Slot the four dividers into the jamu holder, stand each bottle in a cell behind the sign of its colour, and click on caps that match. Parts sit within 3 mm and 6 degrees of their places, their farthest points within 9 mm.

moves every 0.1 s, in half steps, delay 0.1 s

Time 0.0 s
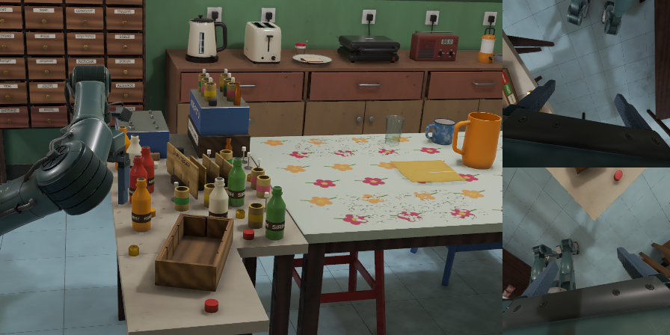C521 R431632556500600500594500467110e440594484 L352635612501600501405501532110e278593611

hold
R500496500 L500496500
R500484500e500484500 L500484500e500484500
R500468500e500468500 L500468500e500468500
R500456500e500458500 L500456500e500458500
R500448500e498454501 L500448500e501454497
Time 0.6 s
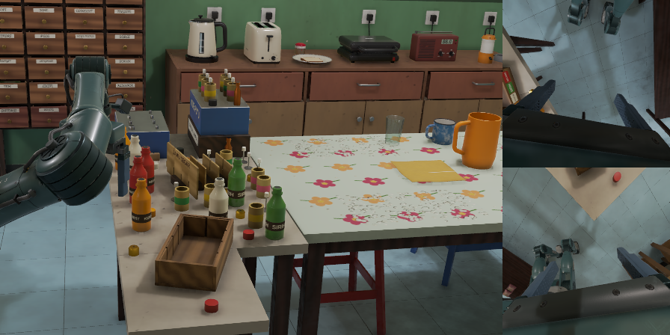C521 R431627556500600500594500467110e440590484 L352630612501600501405501532110e278590611

R500454500e498456501 L500452500e501456497
R500460500e500460500 L500460500e500460500
R500460500e500460500 L500462500e500460500
R500460500e500460500 L500462500e500460500
R500462500e500460500 L500460500e500462500
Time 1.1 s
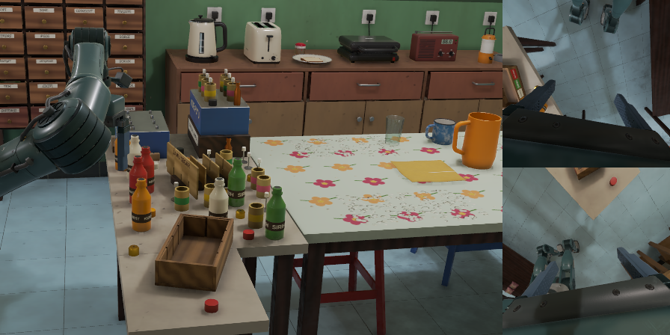C521 R431614556500600500594500467110e440578484 L352618612501600501405501532110e278578611

R500464500e500462500 L500462500e501462502
R500462500e500460500 L500462500e500460500
R500466500e502464499 L500466500e499462503
R500476500e504472498 L500478500e499470503
L500492500
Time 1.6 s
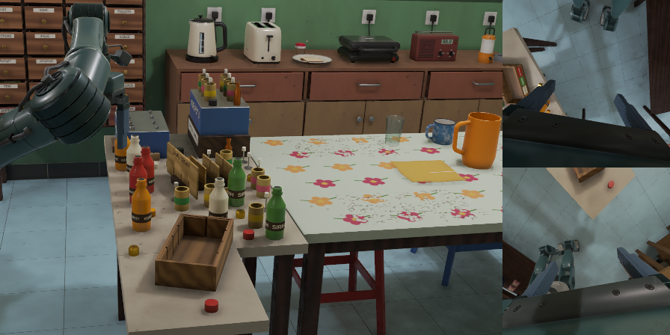C521 R431604556500600500594500467110e440567484 L352607612501600501405501532110e278567611

hold
R500500500
hold
hold
B501500499
B505502494
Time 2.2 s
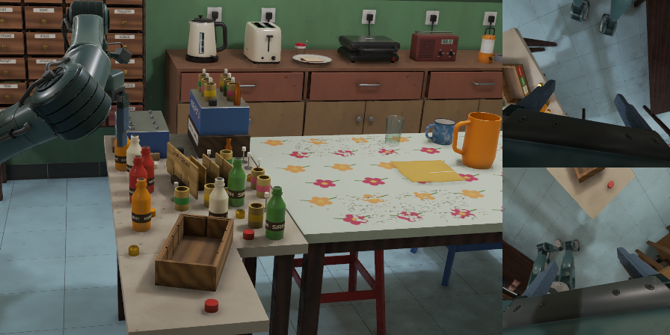C521 R431604556500600500594500467110e440566484 L352607612501600501405501532110e278566611

B512504486
L501500502 B520506476
B528508467
B536510459
B542512451
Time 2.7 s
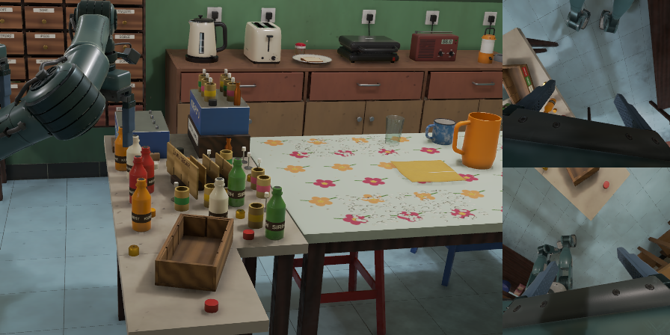C521 R435604557500600500591500459110e438566484 L361607619501600501408501540110e285566622

B548513444
B553514438
B558515433
B561516428
B564516424
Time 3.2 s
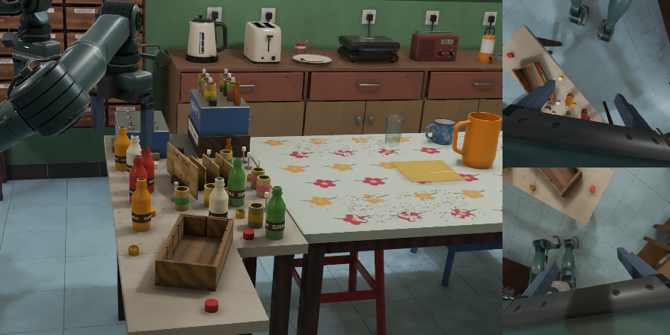C521 R445604558500600500579500439110e432566486 L388607636501600500420501560110e313566655

B567516422
B568517422
B568517421
B567517422
B565516424
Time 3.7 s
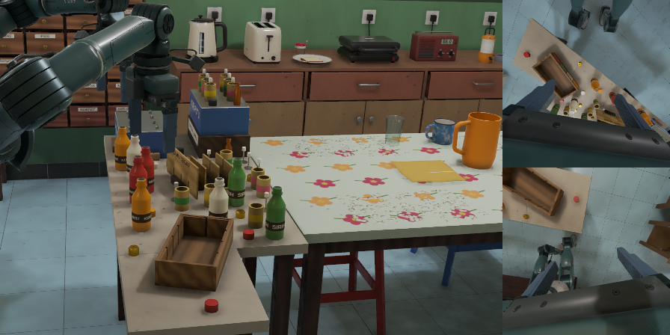C521 R460604556500600500555500417110e424566493 L431607648501600500444501583110e371566692

B563516426
B559515430
B555514435
B550513442
B544512449
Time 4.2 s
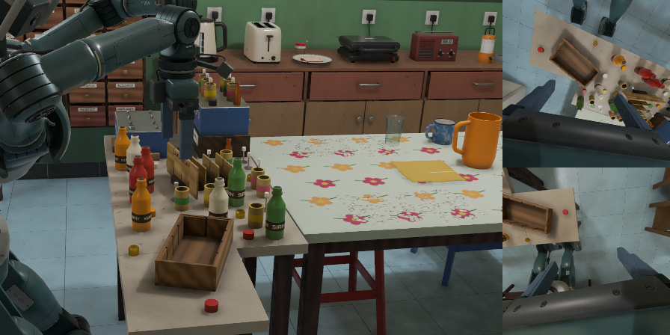C521 R470604551500600500534500406110e420566498 L464607647501600500465501594110e412566704

B538511456
B531509463
B524507471
B516505481
B508503490
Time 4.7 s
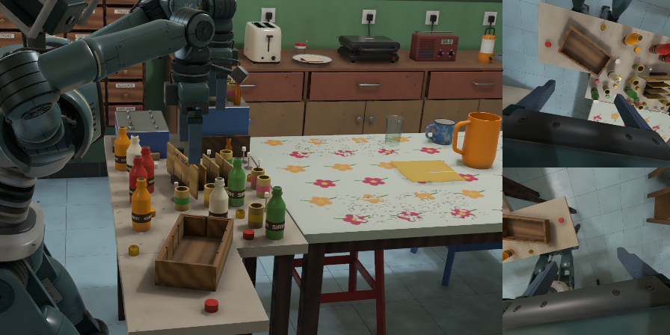C521 R476604547500600500519500402110e418566502 L484607643501600500479500598110e445566707

hold
hold
hold
hold
hold
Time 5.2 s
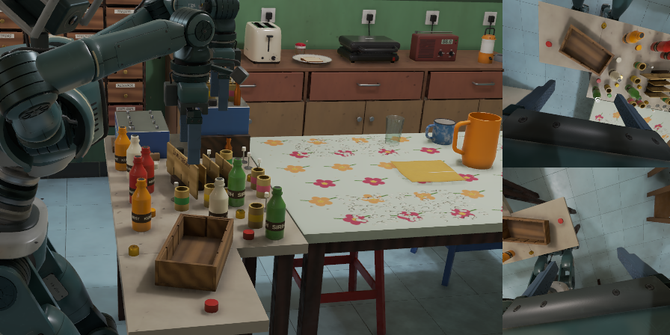C521 R476604546500600500519500402110e418566502 L484607643501600500480501598110e446566707

L501506511500496500460
L498512525500490500460
L500524548500482500460
L501534568500472500460
L501542583500466500460
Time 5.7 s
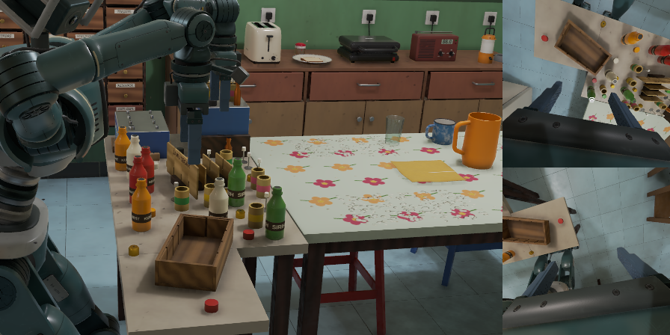C521 R476604546500600500519500402110e418566502 L485612652501600500467501594078e443568715

L500544590500464500460
L499544593501464502460e464520565
L498546591501464502466e462518560
L498546591502464499500
L500546590502464499500
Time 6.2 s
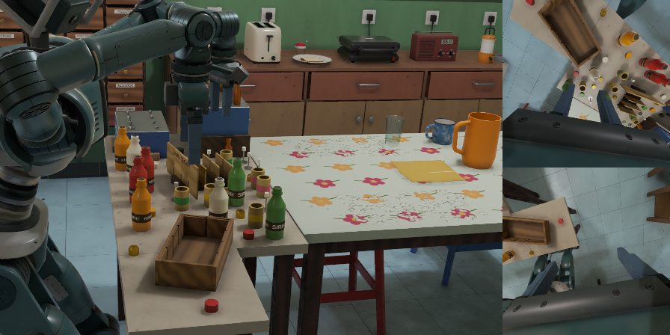C521 R476604546500600500519500402110e418566502 L485623675501600500439501579037e436573730

L501544592501462502500
L501544592501462502500
L499546593500464500500
L499546593502464499500e457522535
L499546593502462499500
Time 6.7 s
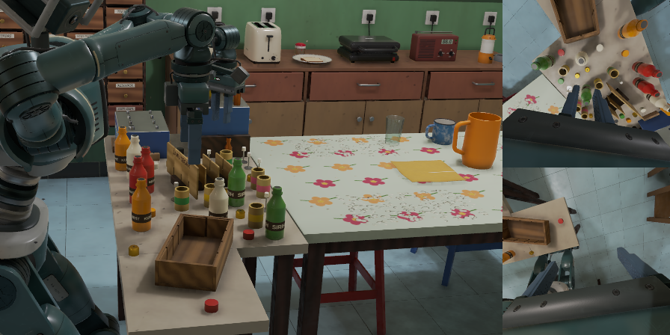C521 R476604546500600500519500402110e418566502 L485636701500600500416501554026e425582743

L500544590500462500500
L500546590500464500500
L501546592503464501500
L499546593503464501500
L500546590500464500500
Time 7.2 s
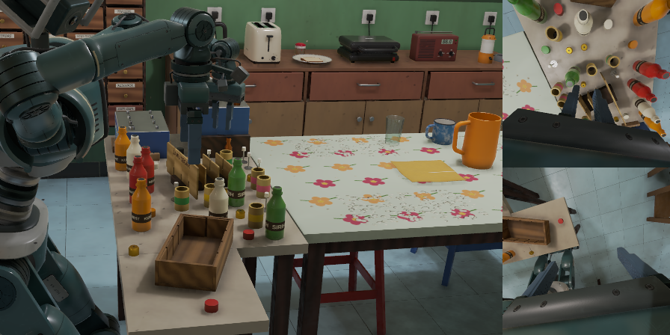C521 R476604546500600500519500402110e418566502 L485648726500600500402500521026e415589751

L498550591500464500500e483516510
L500550590502464499500
L500550590502462499500
L500554590502464499500
L500558590500464500500
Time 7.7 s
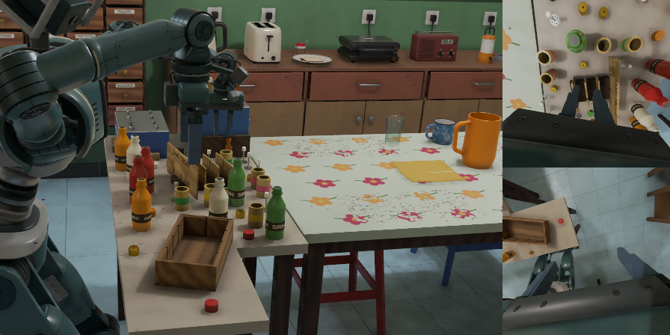C521 R476604546500600500519500402110e418566502 L485662751500600500401500485026e411594753

L500560586500466500500
L500564575502470499500
L500562557502476499500
L500548533
L501532511500496500500
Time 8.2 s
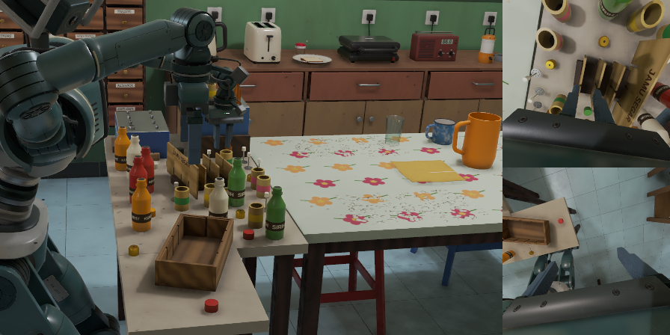C521 R476604546500600500519500402110e418566502 L485679771500600500409500459026e415603752

L501516502
hold
hold
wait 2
L503506503502500499500
L506514508
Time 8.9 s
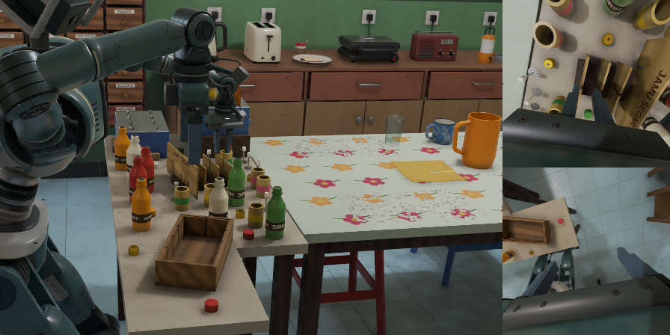C521 R476604546500600500519500402110e418566502 L486682772500600500409500458026e417605751

L507528510502498499500
L508538507501498497500
L503538503
L500532500
L500524500
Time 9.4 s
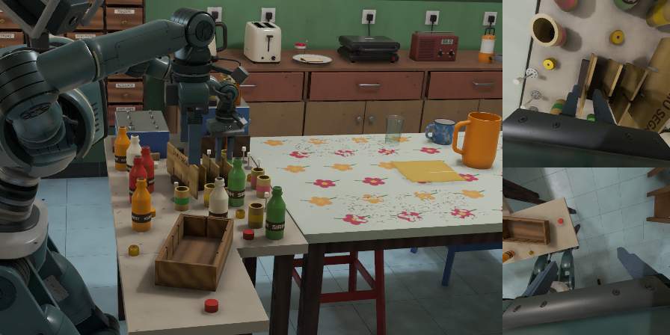C521 R476604546500600500519500402110e418566502 L487689774501600501410502457026e420609750

L501516502
L500510500
hold
hold
L500498500500500500474
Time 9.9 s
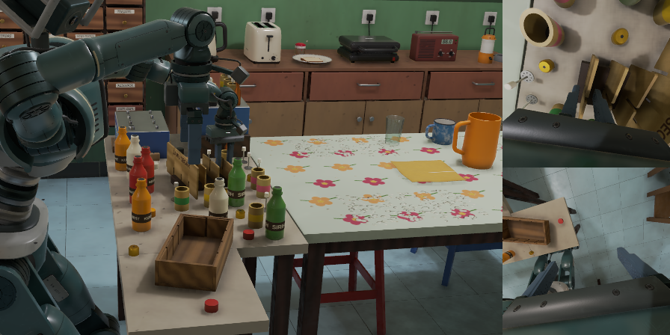C521 R476604546500600500519500402110e418566502 L487693774501600501410502457026e421611749

hold
L500500500
hold
hold
hold
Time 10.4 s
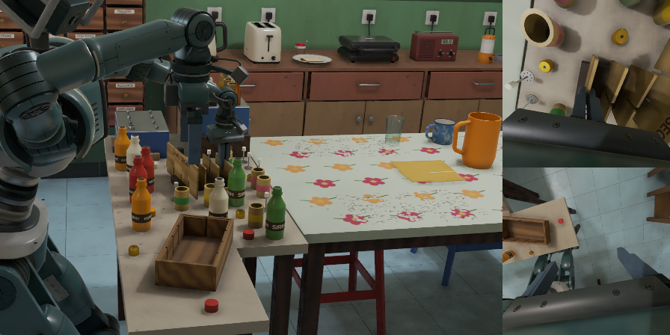C521 R476604546500600500519500402110e418566502 L487693774501600501410502457004e421611749

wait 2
L500488500
L500470500
L500440500e489464510
L500418500
L500406496
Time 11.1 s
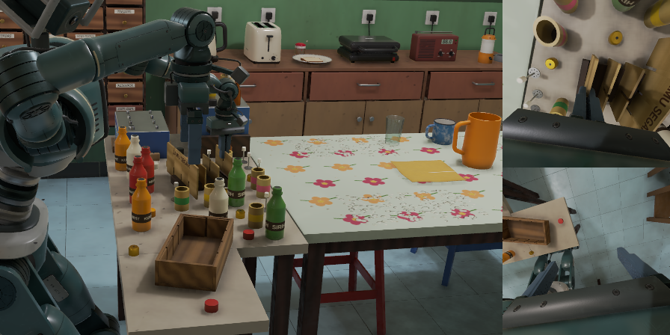C521 R476604546500600500519500402110e418566502 L487681774502600501410502457004e418604751

L499408489500498500500
L499416470500494500500
L496430449501490502500
L495444427501486502500
L494454410498482501500
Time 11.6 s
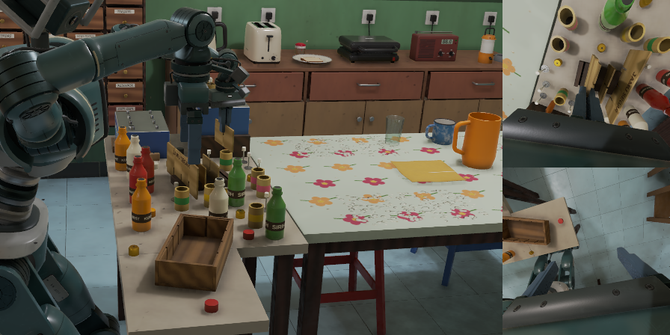C521 R476604546500600500519500402110e418566502 L486660763501600502413502451004e412595753

L491466399498480501500e487476501
L490476392500480500500
L491484390500480500500
L492488391498478501500
L491492390498478501500
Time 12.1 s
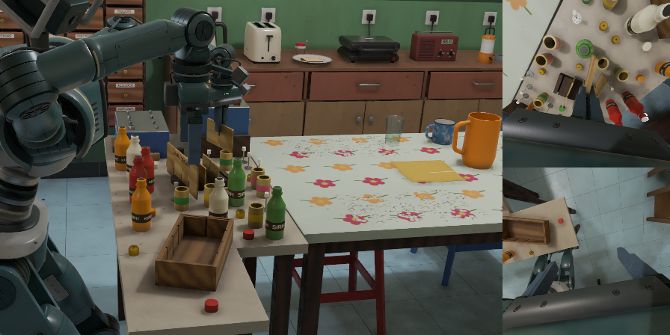C521 R476604546500600500519500402110e418566502 L484654737501600502422502437004e410591753

L490496388500478500500e526482486
L491498390499478498500e535478480
L491498390497478499500
L489500391498478501500
L489500391500480500500
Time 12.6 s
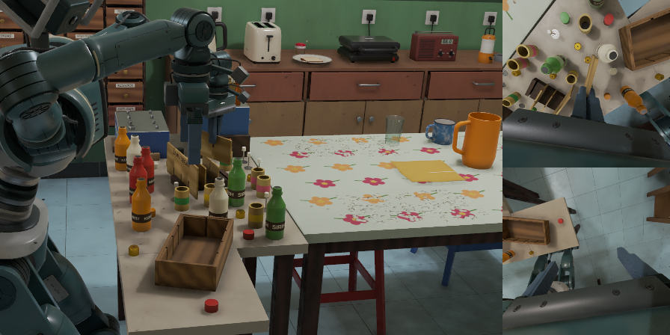C521 R476604546500600500519500402110e418566502 L480653706501600501437501422004e418587749

L491500390500480500500
L491500390498478501500e556480454
L491500390497478499500
L491500390499478498500
L489502391500478500500
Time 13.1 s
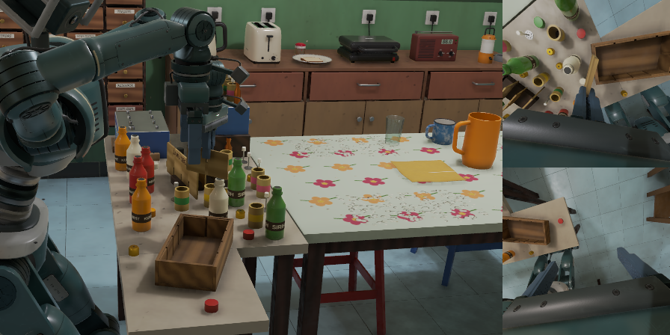C521 R476604546500600500519500402110e418566502 L477653676500600501454501411004e433582737

L491504390498478501500
L491510390497478499500e553490420
L490514392499480498500e550494413
L489522395500480500500e547504410
L490530397498480501500e541510408
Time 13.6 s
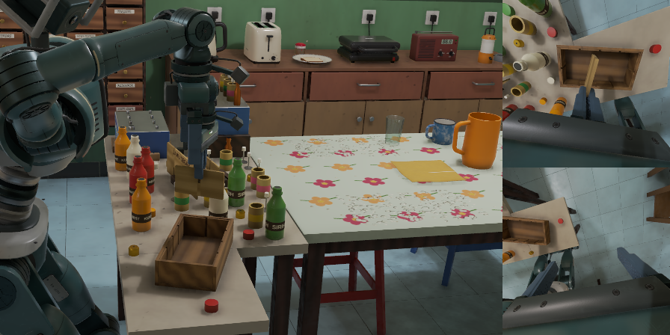C521 R476604546500600500519500402110e418566502 L474657643500600501474501403004e451580710

L491540405497482499500
L493550419499484498500
L495562443500488500500
L497566464
L497554484497498499500
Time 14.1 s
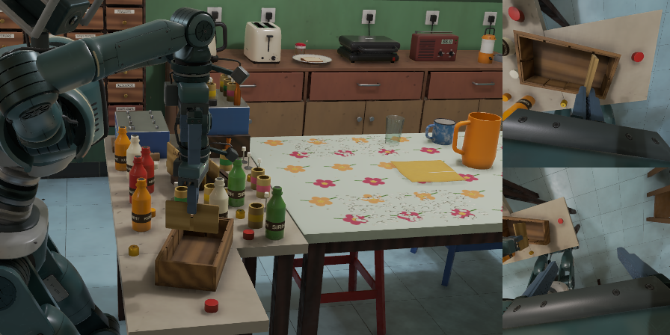C521 R476604546500600500519500402110e418566502 L472670624500600501487501401004e458586693

L499536494
L500518500
hold
L500500500
hold
L500500500
L502502504500498500500
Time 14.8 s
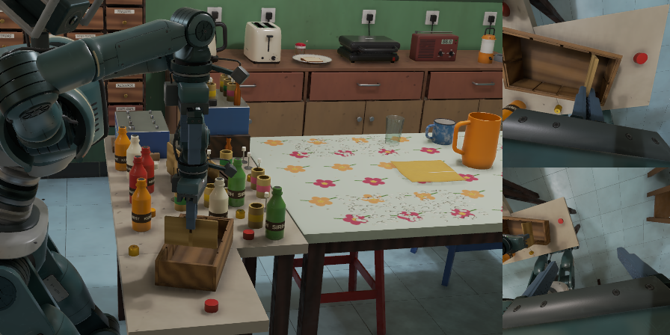C521 R476604546500600500519500402110e418566502 L472677623500600500487500401004e460591690

L503508507500496500500
L503518507
L503526503
L502518499
hold
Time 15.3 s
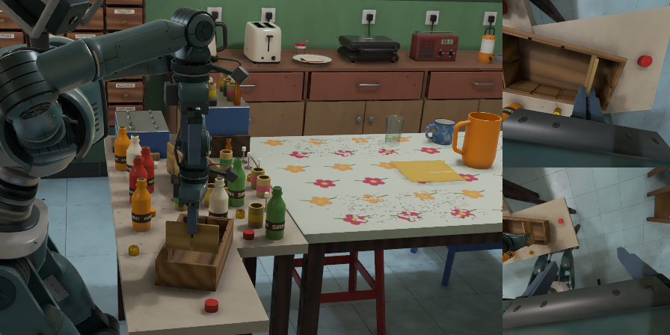C521 R476604546500600500519500402110e418566502 L473681624500600500489500401004e460593690

hold
hold
L500510500
L500522500
L498536501
L500542500
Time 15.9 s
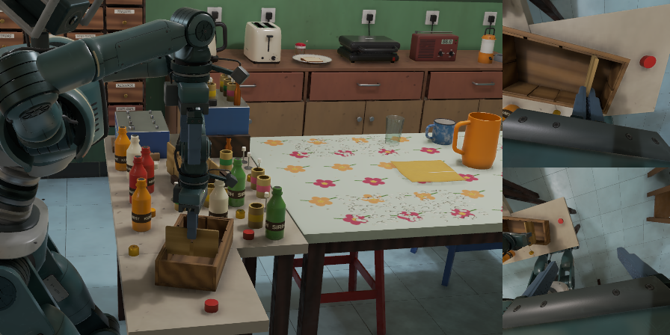C521 R476604546500600500519500402110e418566502 L473684624500600500489500401004e460595690

L500542500
L500534500
L498524501
L500516500
hold
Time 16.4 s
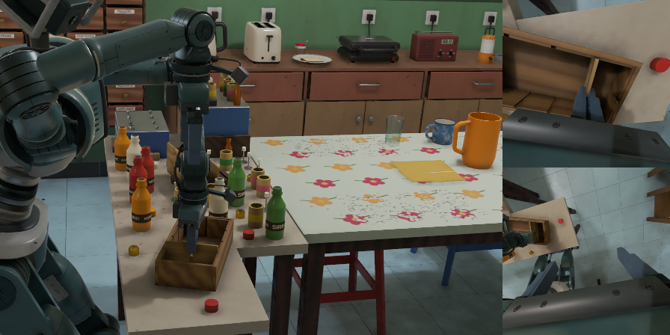C521 R476604546500600500519500402110e418566502 L473694624500600500489500401004e461601688

hold
L500510500501500502500
L500514500
L500516500501500502500
hold
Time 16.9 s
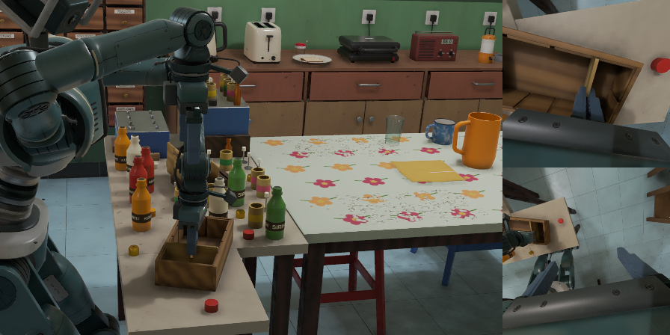C521 R475604546500600500519500402110e418566502 L473694624500600500489500401004e461602687

hold
L500510500
L500504500500500500500
hold
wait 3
L500502500500500500518
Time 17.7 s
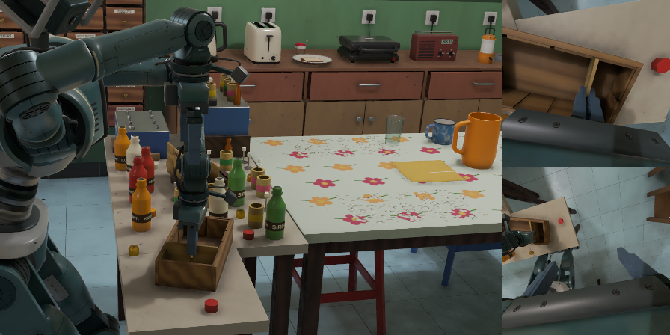C521 R476604546500600500519500402110e418566502 L473694624500600500489500401004e461602687

hold
L500502500
hold
L500498500
L500488500
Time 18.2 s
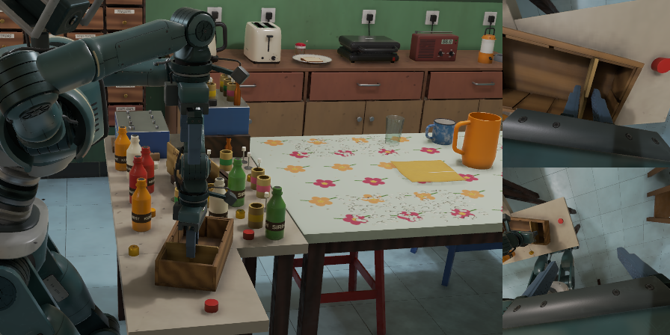C521 R476604546500600500519500402110e418566502 L473694624500600500488500401022e461602687

L501472502
L502450504
L502434508
L501432526500504500500
L502440547501510502500e485452549
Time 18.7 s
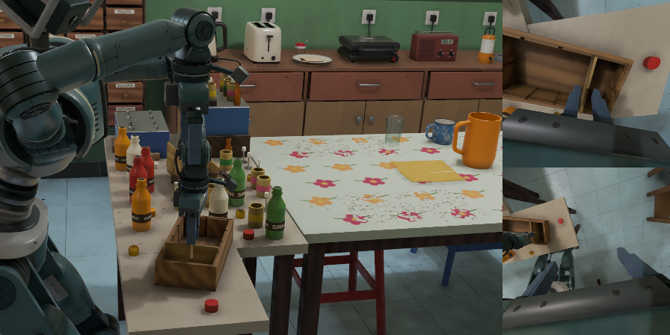C521 R476604546500600500519500402110e418566502 L473684625500600500489500401022e460596690

L504450571501514502500
L504458589500516500504
L502468598500518500500
L503476602500520500500
L504484604501520502500
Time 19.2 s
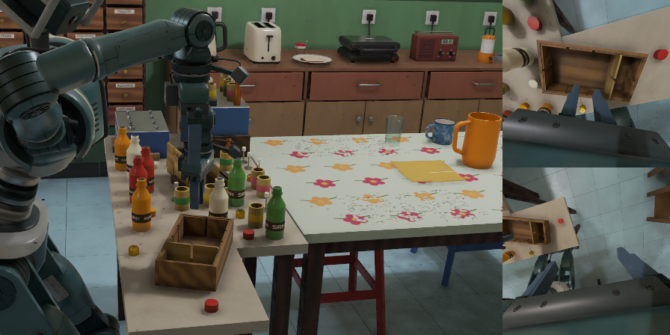C521 R476604546500600500519500402110e418566502 L474671645500600500475500403026e453585710

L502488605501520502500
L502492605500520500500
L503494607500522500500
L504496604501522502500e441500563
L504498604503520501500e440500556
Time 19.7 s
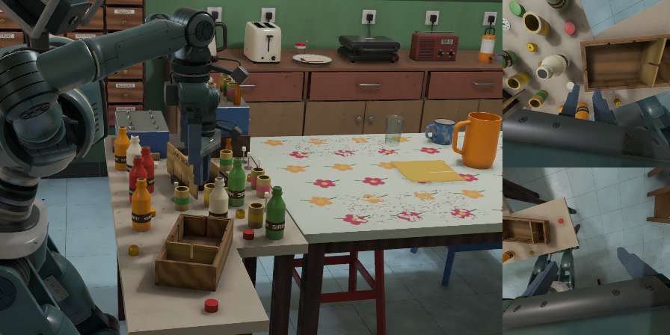C521 R476604546500600500519500402110e418566502 L475667673500600500457500410026e438585733

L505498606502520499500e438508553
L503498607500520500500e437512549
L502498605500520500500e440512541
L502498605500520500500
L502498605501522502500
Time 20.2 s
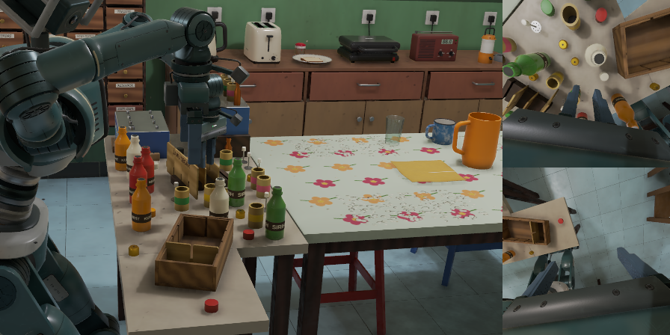C521 R476604546500600500519500402110e418566502 L476667703500600500440500420026e421587747

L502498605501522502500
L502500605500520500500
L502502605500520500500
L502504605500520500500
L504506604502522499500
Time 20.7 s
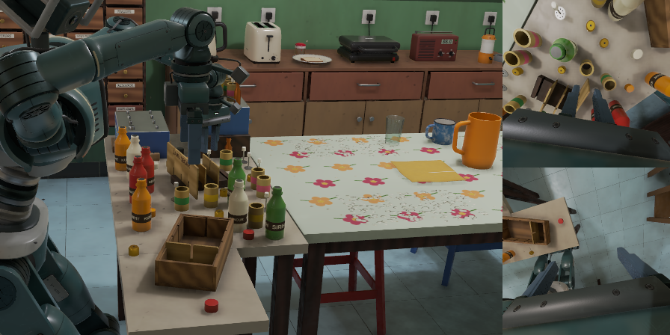C521 R476604546500600500519500402110e418566502 L477666735500600499425499434026e406593755

L504510604502522499500
L503516602501520502500
L502524600501520502500
L503534591500518500500
L502544572500514500500
